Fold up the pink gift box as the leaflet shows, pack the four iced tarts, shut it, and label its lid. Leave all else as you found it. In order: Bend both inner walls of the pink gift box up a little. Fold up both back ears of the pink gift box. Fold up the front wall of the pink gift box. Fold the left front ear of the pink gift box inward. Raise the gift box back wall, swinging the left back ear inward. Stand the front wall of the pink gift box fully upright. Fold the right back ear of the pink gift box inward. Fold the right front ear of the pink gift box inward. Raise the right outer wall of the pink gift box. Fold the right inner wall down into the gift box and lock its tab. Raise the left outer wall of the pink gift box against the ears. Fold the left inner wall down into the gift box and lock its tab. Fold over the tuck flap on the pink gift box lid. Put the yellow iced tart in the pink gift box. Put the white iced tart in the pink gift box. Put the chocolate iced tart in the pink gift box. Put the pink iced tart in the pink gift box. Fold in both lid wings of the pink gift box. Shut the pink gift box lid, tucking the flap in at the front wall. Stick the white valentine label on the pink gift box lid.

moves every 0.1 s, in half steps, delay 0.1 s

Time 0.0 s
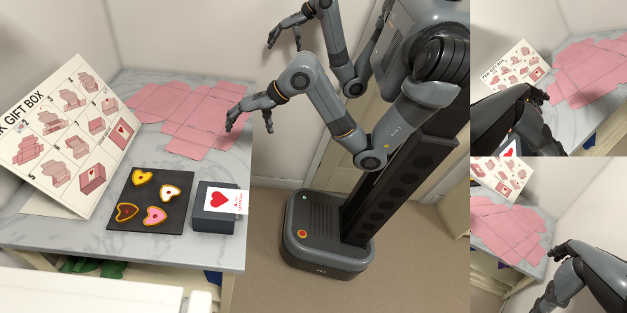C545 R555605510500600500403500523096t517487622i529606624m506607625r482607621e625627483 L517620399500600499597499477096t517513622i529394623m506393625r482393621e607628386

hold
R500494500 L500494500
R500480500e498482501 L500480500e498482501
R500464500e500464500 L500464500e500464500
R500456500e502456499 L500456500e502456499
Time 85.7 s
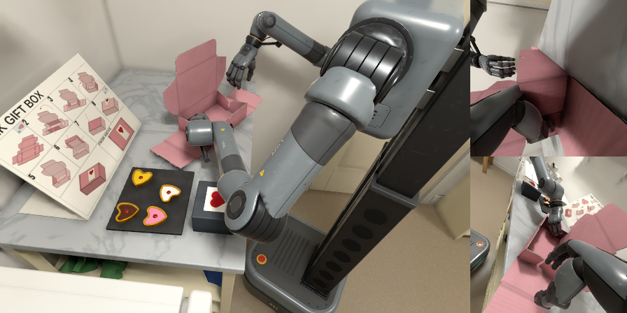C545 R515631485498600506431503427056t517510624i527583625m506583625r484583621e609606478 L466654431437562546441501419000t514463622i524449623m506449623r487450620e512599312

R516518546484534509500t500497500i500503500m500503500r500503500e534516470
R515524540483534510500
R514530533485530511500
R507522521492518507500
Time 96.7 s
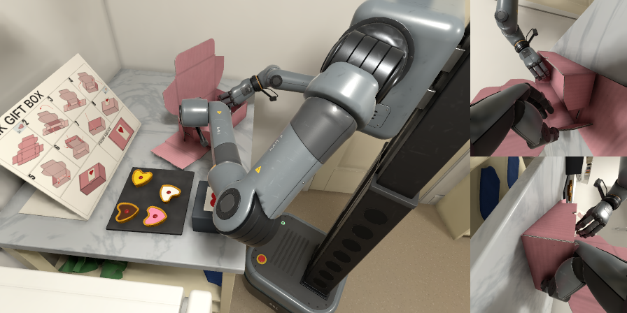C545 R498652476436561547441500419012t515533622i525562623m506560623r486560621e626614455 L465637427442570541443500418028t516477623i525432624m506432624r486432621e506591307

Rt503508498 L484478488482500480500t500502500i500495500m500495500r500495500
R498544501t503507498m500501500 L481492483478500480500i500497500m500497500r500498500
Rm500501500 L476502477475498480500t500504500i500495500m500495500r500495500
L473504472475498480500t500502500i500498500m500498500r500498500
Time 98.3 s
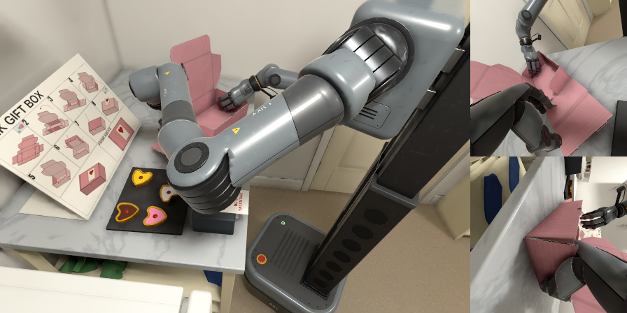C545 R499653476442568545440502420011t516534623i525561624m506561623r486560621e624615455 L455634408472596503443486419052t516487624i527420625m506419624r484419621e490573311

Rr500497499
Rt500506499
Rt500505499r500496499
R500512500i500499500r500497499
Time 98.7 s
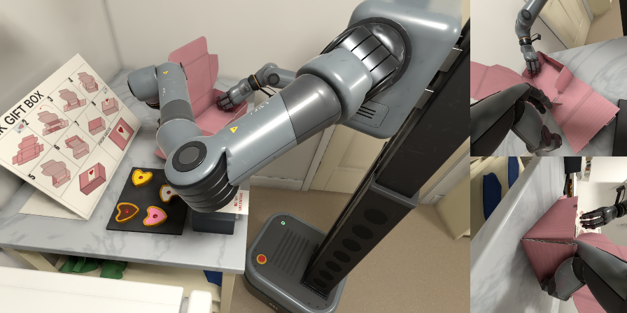C545 R498653477440566545441502420009t517535622i525560623m506561624r486560621e624615456 L454633408472596503443486419052t516487624i527420625m506419624r484419621e490573311

R505526497505496513500m500499500 L500502500
R510538497508494518500t501506498
R512542498508496514500
L499502503
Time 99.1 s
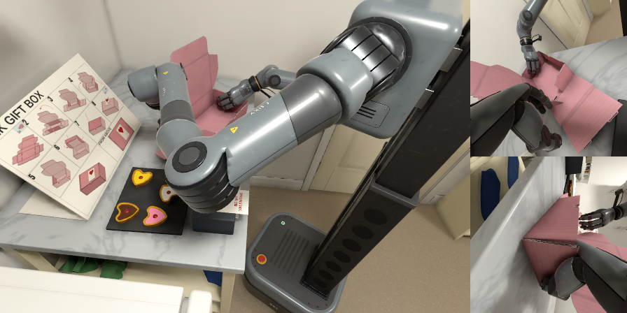C545 R497653477437563545442500419008t517535623i525559623m506560624r486559622e625614456 L454633408472596503443486419052t516487624i527420625m506419624r484419621e490573311

Rt501505499
hold
hold
hold
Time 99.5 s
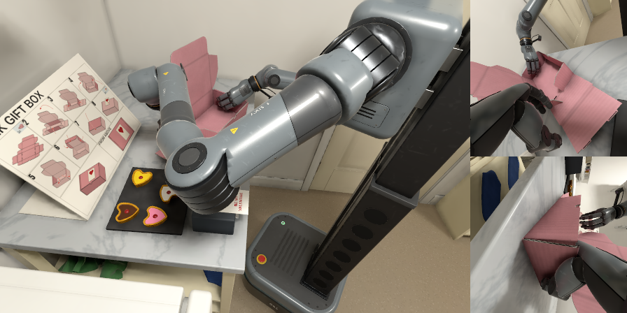C545 R497653477438564545441500419008t517536622i525559623m506560624r486560622e625614456 L454634408473596503443487419052t516487624i527420625m506419624r484419621e490573311

L499500507
hold
L498500505
hold
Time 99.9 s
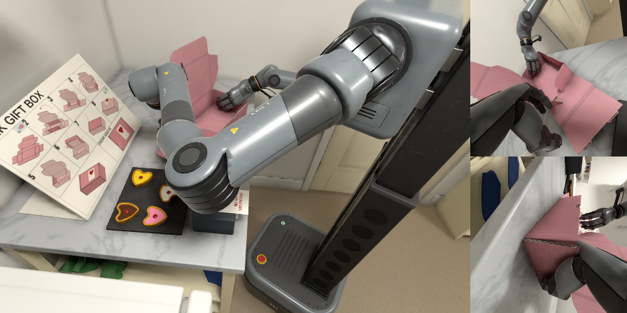C545 R497653477438564545441500419008t517536622i525559623m506560624r486560622e625614456 L454633408473596503443486419052t516487624i527420625m506419624r484419621e490573311

hold
R510536497
R510516497t502513496i500495499m500497499r500496499
R510496497t503523491i499490497m500494498r500495498
R508492498t504526488i499487495m500493497r500494498
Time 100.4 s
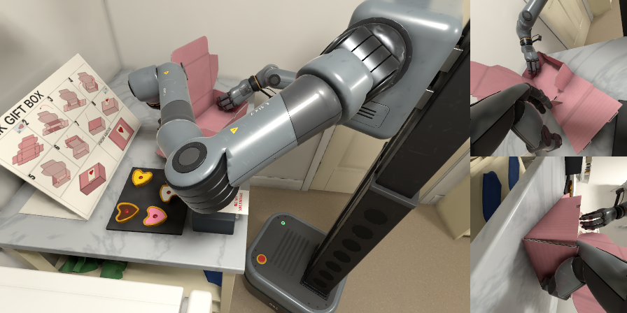C545 R498653477439565545442501419007t516536622i525559623m506560624r486560622e625614457 L454633408473596503443486419052t516487624i527420625m506419624r484419621e490573311

R503494498t504527488i499487495m500492497
Ri499487495
hold
Rt504527487
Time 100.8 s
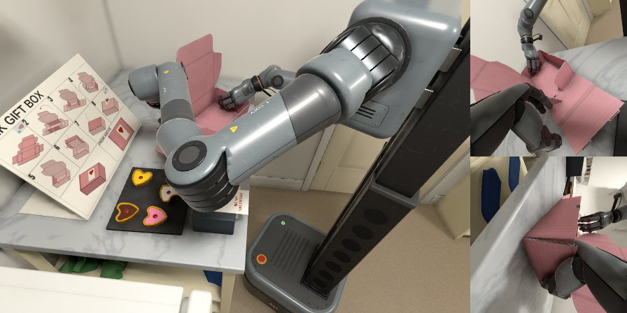C545 R499652477435560546442500419004t516537622i524558623m506559624r486559621e628614456 L454633409473596503443486419052t516487624i527420625m506419624r484419621e490573311

hold
hold
R500500500
R500496500
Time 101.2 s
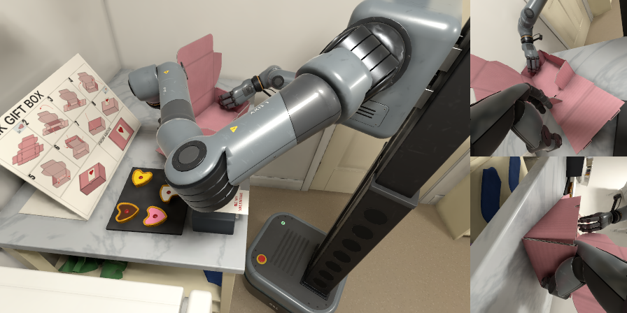C545 R499651476435560546442500418004t516538622i524558623m506559624r486559621e628614456 L454633409473596503443486419052t516487624i527420625m506419624r484419621e490573311

hold
hold
hold
hold
hold
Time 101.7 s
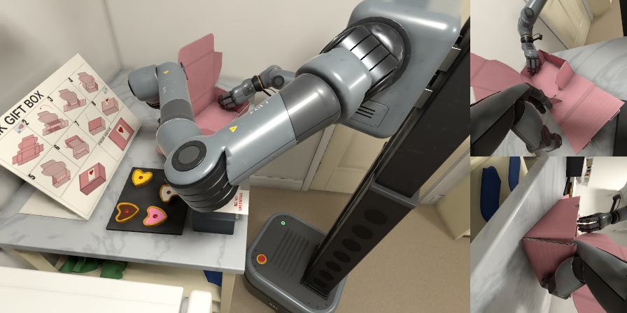C545 R499651476434559547442500418004t516538622i524558623m506559624r486559621e628614456 L454633409473596503443486419052t516487624i527420625m506419624r484419621e490573311

hold
R502498499
R503498498
hold
hold
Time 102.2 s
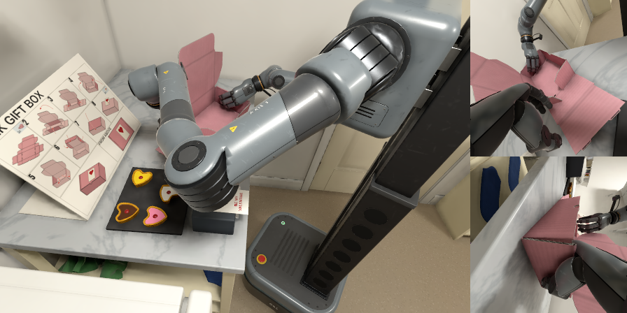C545 R499651476434559547442500418004t516538622i524558623m506559624r486559621e629614456 L454633409473596503443486419052t516487624i527420625m506419624r484419621e490573311

R497510499497500499500e495502496
R496522500t503521491i499490496m500494498r500495498e491504496
R497530502499500498500t502517493i499493497m500496498r500496498
R498538501t502514495i500495498m500496499
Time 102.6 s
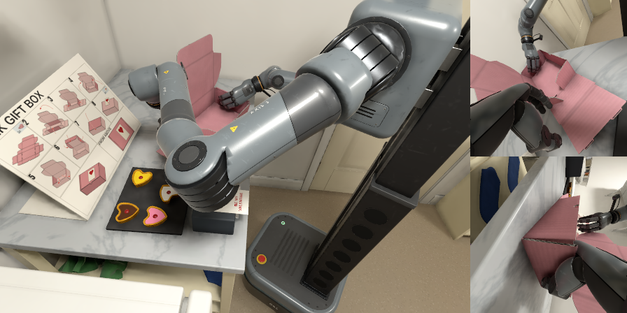C545 R498652476434560546442499418004t516537622i524557623m506559624r486559622e628614456 L454633409473596503443486419052t516487624i527420625m506419624r484419621e490573311

R501538502t502513496i500496499m500497499r500496499
Rt502511496i500497499r500497499
Rt502510497m500498499
R504532503i500498499
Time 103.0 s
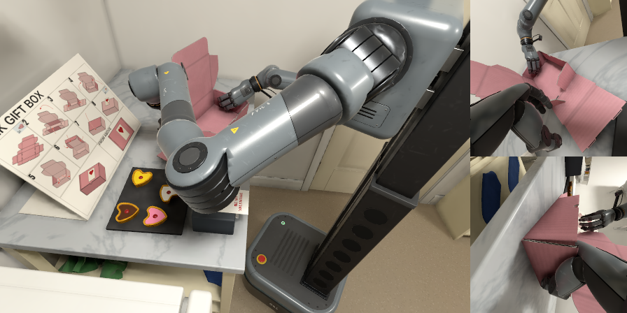C545 R498653476438564545442500419005t516536623i524558623m506559624r486560622e626614456 L454633408472596503443486419052t516487624i527420625m506419624r484419621e490573311

Rt502509497
hold
R504526503t502511496i500496499m500497499
R504510503t503521492i499491497m500494498r500495498
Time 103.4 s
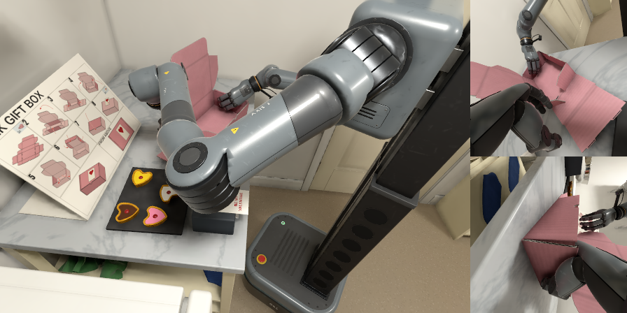C545 R498653476438565544442500419006t516536623i525558623m506559624r486560622e625614456 L455633408472596503443486419052t516487624i527420625m506419624r484419621e490573311

R504494503t504528488i499487495m500492497r500494498
R503492501
Rt505528487i499487494m500492496
hold
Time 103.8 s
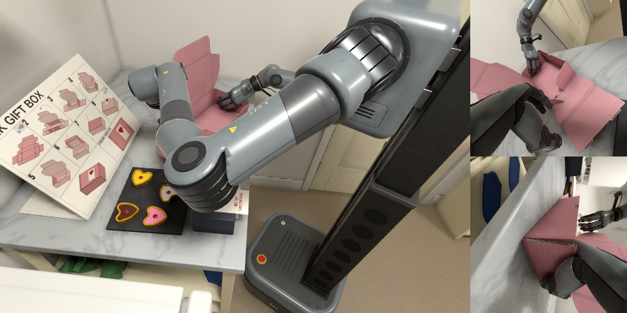C545 R498652476437563545442500418004t516537622i524557623m506559624r486559621e627614456 L454634409473596503443486419052t516487624i527420625m506419624r484419621e490573311

hold
R500502500i499487495
hold
hold
R500500500
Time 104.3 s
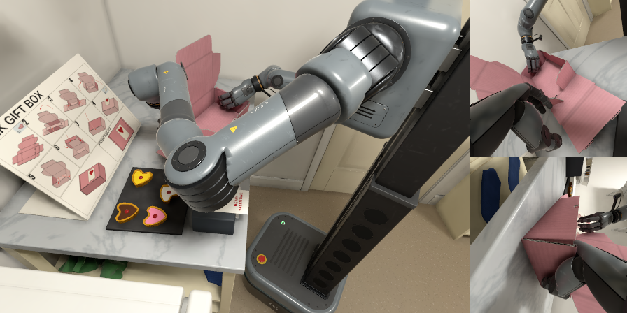C545 R498652476435561546442500418004t516537622i524557623m506559624r486559621e628614456 L454633409473596503443486419052t516487624i527420625m506419624r484419621e490573311

R500498500
hold
R498498501
hold
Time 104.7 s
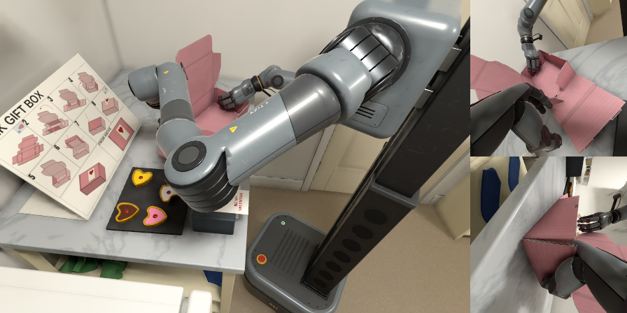C545 R498651476435560546442500418004t516537622i524557623m506559624r486559621e628614456 L454633409473596503443486419052t516487624i527420625m506419624r484419621e490573311

hold
hold
R500512500t504522491i499490496m500494498r500495498
R500526500t503518493i499493497m500495498r500496498
R502538499t503514495i500495498m500496499r500496499
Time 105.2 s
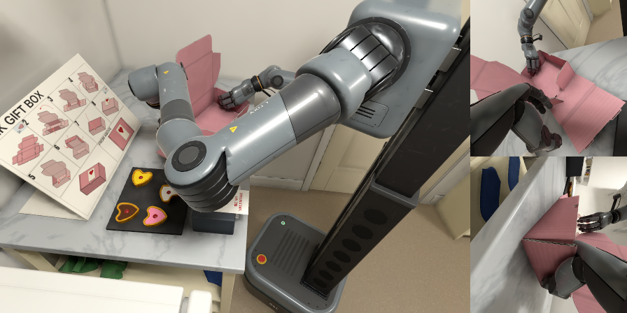C545 R498652476435560546442500418004t516537623i524557623m506559624r486559621e628614456 L454633409473596503443486419052t516487624i527420625m506419624r484419621e490573311

R503546501t502512496i500496499m500497499r500497499
R505546502t502511497i500497499
R505544502t502510497m500497499
Rt502509497i500498499
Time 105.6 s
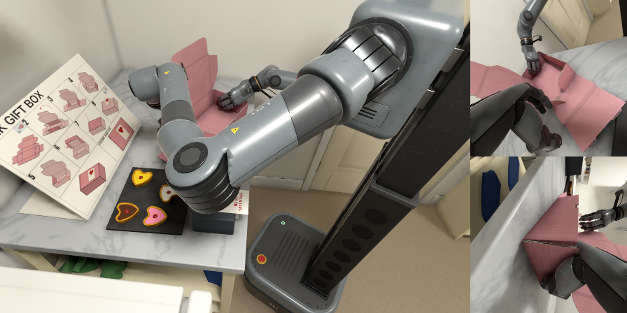C545 R497653476437564545442500419006t516536623i524557624m506559624r486560622e625614457 L454633408472596503443486419052t516487624i527420625m506419624r484419621e490573311

Rt502508497m500498499
Rt502508498
hold
Rt502508498i500499500
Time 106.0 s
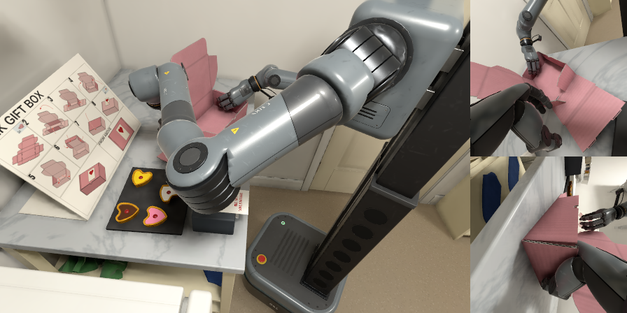C545 R497654476438565544442500419006t515536623i524558623m506559624r486560622e625614457 L455633408472596503443486419052t516487624i527420625m506419624r484419621e490573311

R503534498t502507498
R499524494
R496518493
R496520493
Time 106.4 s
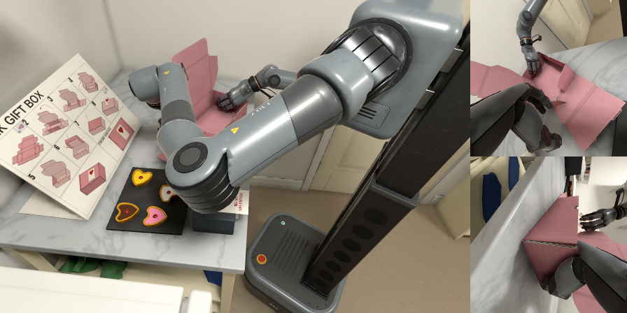C545 R497654476438565544442501419007t515535623i524558624m506559624r486560622e625614457 L455633408472596503443486419052t516487624i527420625m506419624r484419621e490573311

hold
hold
L497502499
L497502499
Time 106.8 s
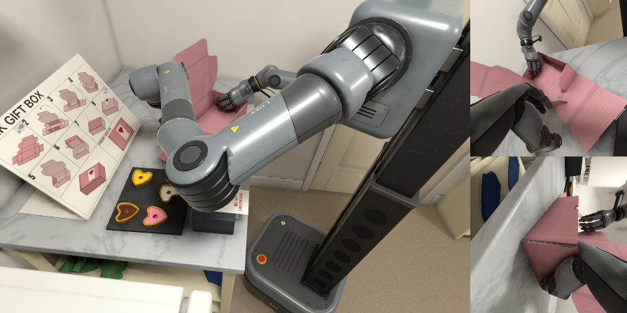C545 R497653476437564544443500418007t516535623i524557624m506559624r486560622e625614457 L455633409472596503443486419052t516487624i527420625m506419624r484419621e490573312

hold
L507518492500496500500
L527550471500484500500
R500524496 L543566469500478500500
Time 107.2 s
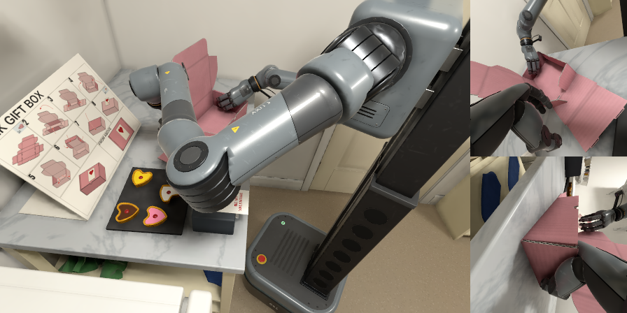C545 R497653476437564544443500418007t516535623i524557624m506559624r486560622e625614458 L455634408472596503444486418052t516487624i527420625m506419624r484419621e491573310

L542554497500482500500
L539534529500490500500
L538518548
L537506555
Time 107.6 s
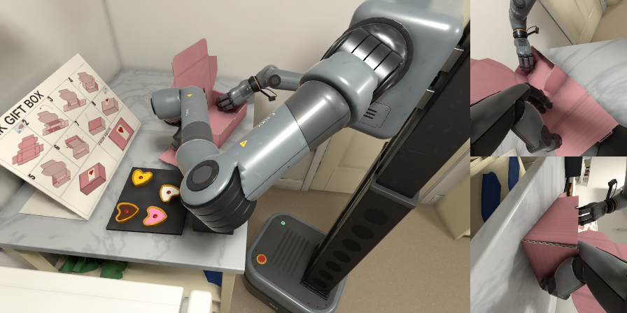C545 R497653476437564543443500418007t516535623i524557623m506559624r486560622e625614458 L464645406472596499455486412051t516487624i527420625m506419624r484419621e496578307

L531502560501500502500
L524504564503500505500
L514504566504502507500
L504500557503502505500r500499500
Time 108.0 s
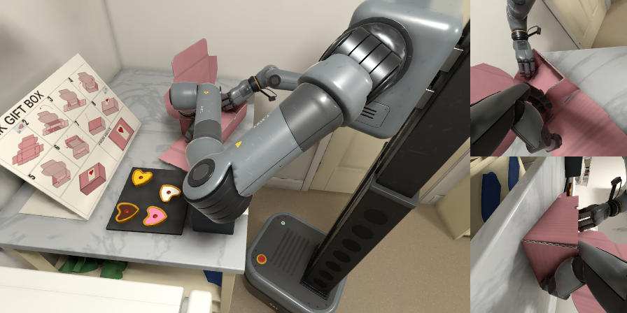C545 R497653476437564544443500418007t516535623i524557623m506559624r486560622e625614458 L472646419470595500455486412052t516487624i527420625m506419624r484420621e495584315

L494494535
L498478505498500497500
L509456472495498491500r500498500
L515446448496498484500
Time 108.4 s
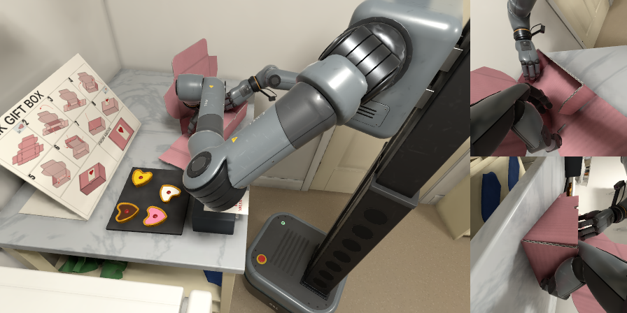C545 R497653476437564544443500418007t516535623i524557623m506559624r486560622e625614458 L473644426469595501455486412052t516488624i527420625m506419624r484419621e494587320

L505450435499498478500r500499500
L483466429503500473500t501499500m500501500r500501500
L458490429509500467500
L435508433515500466500r500502500
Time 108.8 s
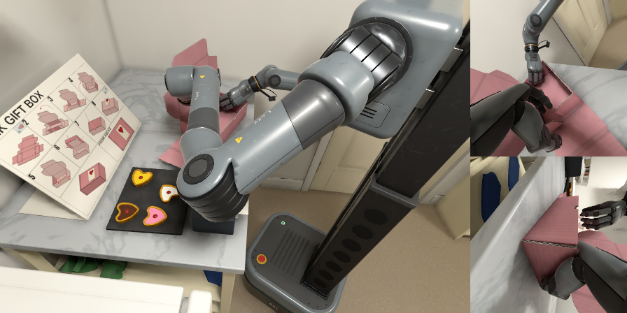C545 R497653476437564544443500418007t516535623i524557623m506559624r486560622e625614458 L474633414482598500454492411052t516488624i527420625m506419624r484418621e494577309

L413518439518500467500
L422518454516500475500
L456510479i500501500
L486504496500500496500
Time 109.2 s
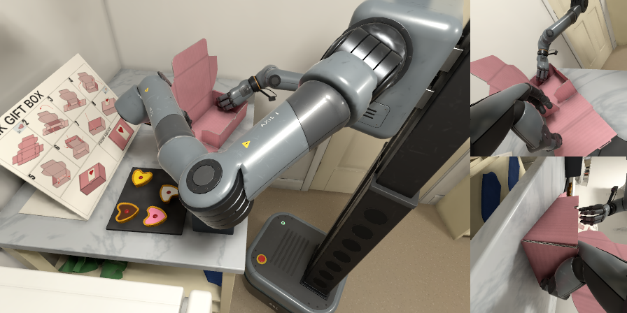C545 R497653476437564544443500418007t516535623i524557623m506559624r486560622e625614458 L460635401505599512455513412051t517487624i527420625m506420624r484420621e495576306

hold
hold
L461526487510498497500t500499500m500501500r500501500
L429550475520498491500m500500501
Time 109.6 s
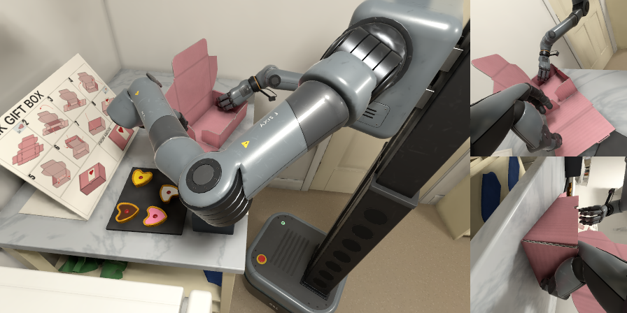C545 R497653476437564544443500418007t516535623i524557623m506559624r486560622e625614458 L459636401507599512455514412050t517487624i527420625m506420624r484420621e495576307

L435562479523498487500t500495500i500503500m500501500
L460560490521498488500t500498500i500502500m500502500r500501500
L481556495516500491500t500495500i500503500r500501500
L491546500513500495500t500501500i500500501m500501500
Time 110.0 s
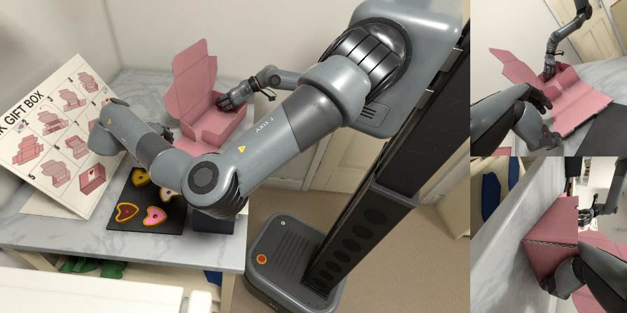C545 R497653476437564543443500418007t516535623i524557624m506559624r486560622e625614458 L448647397514595528458531415046t517484624i526422625m506421625r485421621e495584315

L499528510i500499500
L510512517i500499500
L523500521
L538496522
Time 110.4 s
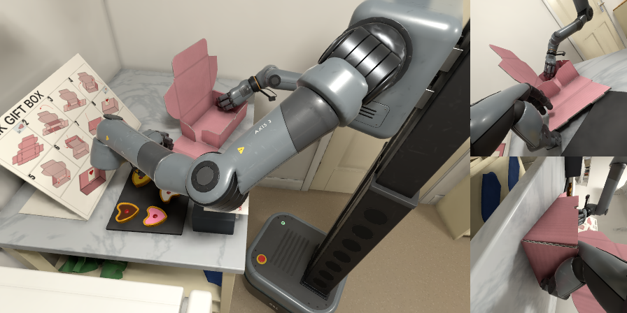C545 R497653476437564543443500418007t516535623i524557624m506559624r486560622e625614458 L448653399516593534459537417046t517484624i526422625m506422625r485421621e495588320

L550492525501500497500t501497500
L557490523t500497500
L559482527500500500500e515492466
L556472531497500502500t501497500
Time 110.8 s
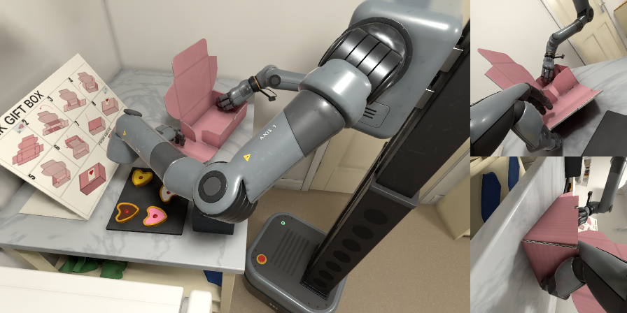C545 R497653475436564543443500418007t516535623i524557624m506559624r486560622e625614458 L458651403517593533459537417048t517486624i526422625m506422625r485421621e499589314

L545458532490500503500t501497500
L537450534485500506500t501498500
Rr500497499 L531448543480500509500
L529452552476500511500t501499500i500498500m500498500r500498500
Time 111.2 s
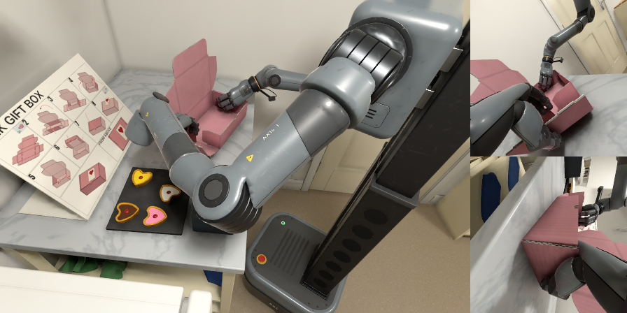C545 R497653475436564543444499417007t516535623i524558624m506559624r486560622e625614459 L469643410513595527458530415047t516486624i526422625m506422625r485421621e499584309

L527460561479500512500
L528468562481500511500t501500500i500497500m500497500r500497500
L530478566482500508500t501501500
L529486569485500506500t501501500i500498500m500498500r500498500
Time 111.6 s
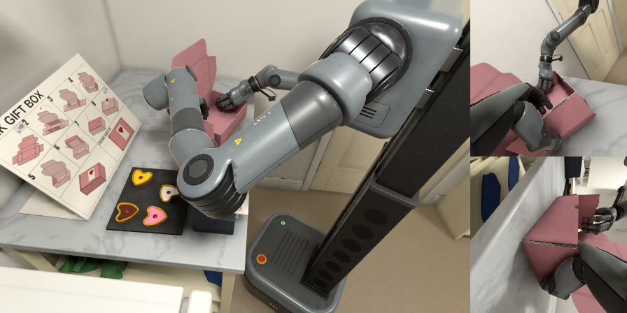C545 R497653475436564543444499417007t516535623i524558624m506559624r486560622e625614459 L475634421505599511456512411050t517487624i527420625m506420625r484420621e492580315

L529496569488500507500t501502500i500497500m500497500r500497500
L530504566490500506500r500498500
L525510557493500504500t500502500i500496500m500496500r500496500
L518510540t500499500i500496500m500496500r500496500
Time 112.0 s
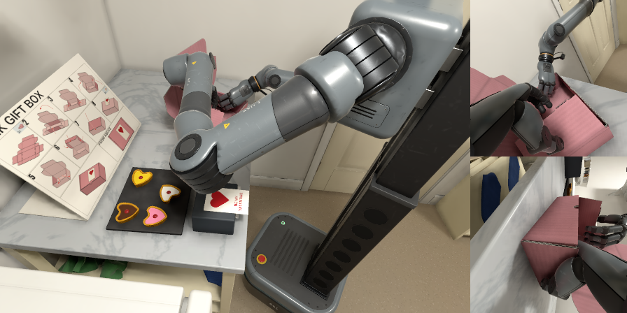C545 R497653475436564543444500417007t516535623i524558624m506559624r486560622e625614459 L482632435500600501455501411061t517494624i527417625m506417625r484417621e488582328

L501490506t500499500i500495500m500495500r500495500
L483464473t500499500m500496500
L471446448i500497500m500497500r500497500
L467442441m500498500
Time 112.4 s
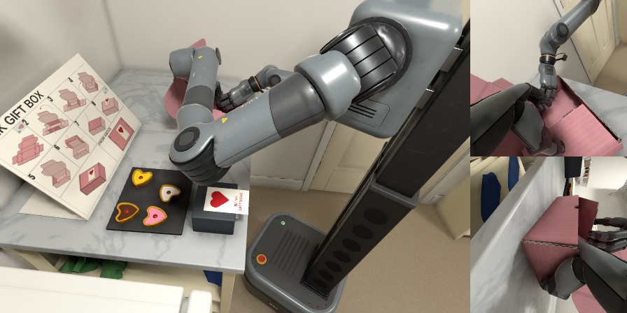C545 R497653475436564543444500417007t516535623i524558624m506559624r486560622e625614458 L483629437499600500455499410068t517497623i527412625m506412625r484412621e487582330

L476462461499500498500
hold
L496500500
hold
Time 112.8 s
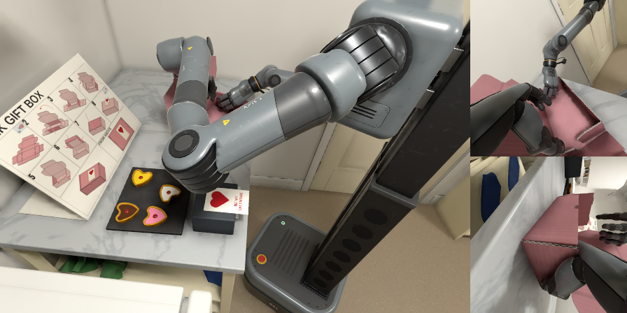C545 R497653475436564543444500417007t516535623i524558624m506559624r486560622e625614459 L479621428500600500455500410069t517496623i527411625m506410625r484410621e486577323

hold
hold
L496502500
L494504497
hold
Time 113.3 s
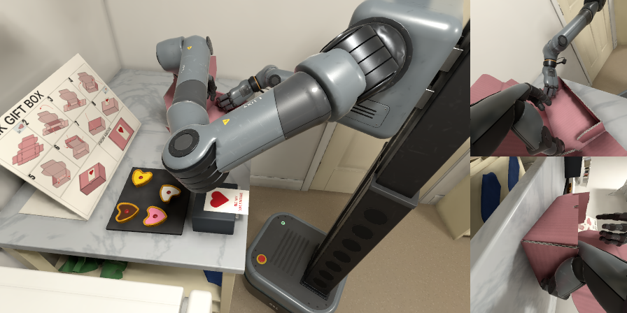C545 R497653475436564543444500417007t516535623i524558624m506559624r486560622e625614458 L479621428500600500455500411069t517496623i527411625m506410625r484410621e486576323

hold
hold
L479502462
L461500418500498500500
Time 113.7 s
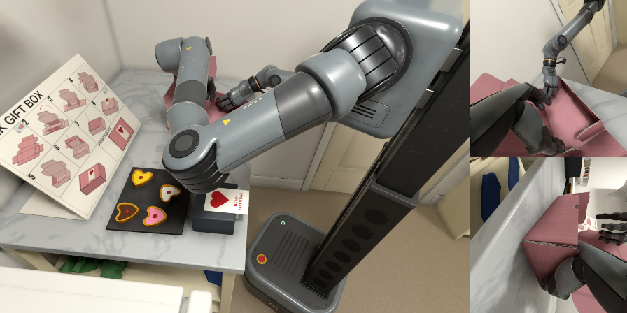C545 R497653475436564543444500417007t516535623i524558624m506559624r486560622e625614458 L478621428500600500455500411069t517496623i527411625m506410625r484410621e486576322

L455500399
L454502402
L453504407499498498500
L451508408e524458448
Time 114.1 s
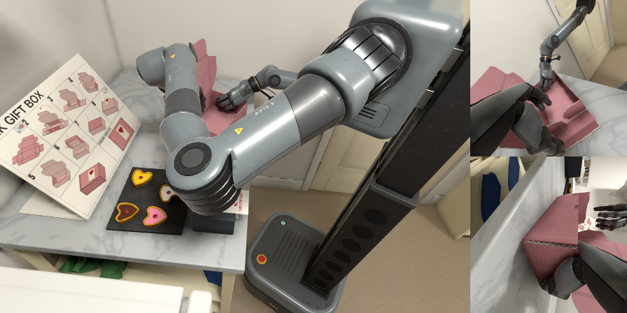C545 R497653475436564543444500417007t516535623i524558624m506559624r486560622e625614459 L470620408499600500456500410069t517496623i527411625m506410625r484410621e491570307

L453524412
L459544422
L478564460
L497570502500500500500
